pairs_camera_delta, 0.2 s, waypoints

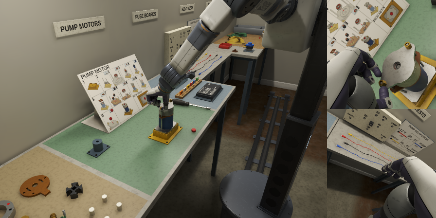R 711 -652 1441, -1 88 48, -73 -33 60, 96, tips 15 -12 123, 21 106 124, 4 106 125, -13 107 122, -28 104 102. L -14 3 961, -1 88 48, 56 41 -72, 10, tips 18 -29 106, 18 -65 108, 7 -43 74, -10 -40 66, -21 -39 59. Camera 608, 0 -88 -48

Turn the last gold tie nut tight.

R: position x=+0 y=+0 z=+0 | L: position x=+2 y=+1 z=-2 rotation rx=-0.4 ry=-18.6 rz=-10.8 grip=+1 thumb thumb_x=+0 thumb_y=+0 thumb_z=+0 index index_x=+0 index_y=+0 index_z=+0 middle middle_x=+0 middle_y=+0 middle_z=-1 ring ring_x=+0 ring_y=+0 ring_z=+0 little little_x=+0 little_y=+0 little_z=+0
